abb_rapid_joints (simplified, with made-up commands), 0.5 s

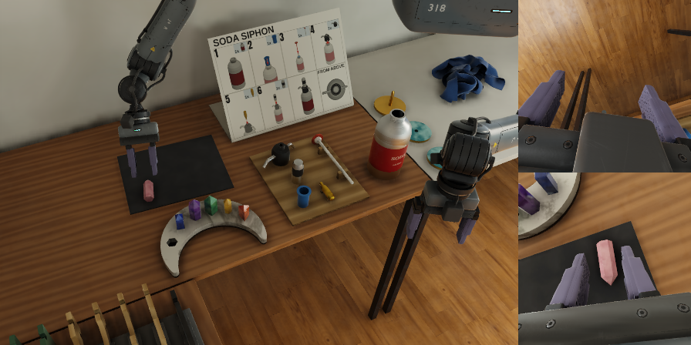R joints 10 88 -93 61 36 33 -87, 259 -733 853, 61 17 -78, 28 -96 0, 41. L joints 23 -4 -51 93 37 -109 15, 448 -44 940, 12 -3 -99, -1 -100 3, 94. Torso joints 503. Base. Camera 1109 -351 1781, -69 -7 -72, -10 99 0
T_ROB_R: MoveAbsJ [10.4,87.7,-92.5,60.8,36.0,32.6,-87.0], v10, fine, tool0;
T_ROB_R: g_MoveTo 41.1;
T_ROB_L: MoveAbsJ [22.9,-3.6,-50.6,93.5,36.7,-108.9,14.6], v10, fine, tool0;
T_ROB_L: g_MoveTo 94.0;
Set_torso [502.7];
Set_base [0.0,0.0,0.0];

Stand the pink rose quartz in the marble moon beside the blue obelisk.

T_ROB_R: MoveAbsJ [10.2,86.0,-92.5,58.3,36.1,33.5,-86.9], v20, fine, tool0;
Set_base [0.0,0.2,0.0];
